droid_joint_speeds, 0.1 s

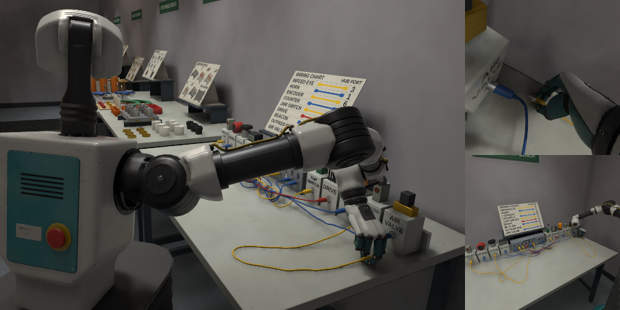R joints -24 114 74 -84 89 -41, 345 -601 16, 1 0 -100, -85 -53 -1, 9, tips 15 34 124, 24 58 126, 6 58 125, -10 40 62, -21 39 56. Torso joints 193. Base. Camera -513 -429 522, 93 21 -29, 23 -97 3

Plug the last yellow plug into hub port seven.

[0.35, -0.06, 0.04, -0.14, 0.30, -0.07, 1.00, 0.000, 0.000, 0.000, 0.000, 0.000, 0.000, 0.000, 0.000, 0.000, 0.000, -0.001, -0.013, 0.000, 0.000, 0.000, 0.000, 0.000, 0.000, 0.00]
